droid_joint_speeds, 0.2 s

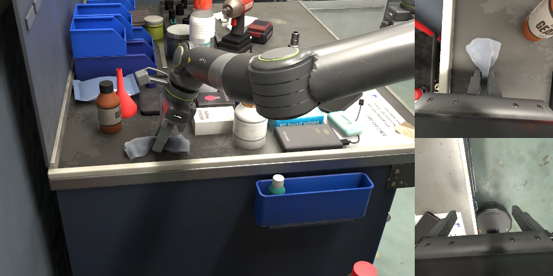R joints 60 -21 57 -5 -115 28, 596 65 992, 0 0 -100, 0 -100 0, 110. L joints -12 78 77 59 -70 80, 330 756 915, 0 37 -93, 100 0 0, 13. Torso joints 761. Camera -534 794 1496, 82 -14 -55, -15 -99 3

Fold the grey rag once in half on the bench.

[0.00, 0.00, 0.00, 0.00, 0.00, 0.00, 0.00, 0.00, 0.00, 0.00, 0.00, 0.01, 0.00, 0.91, 0.000]
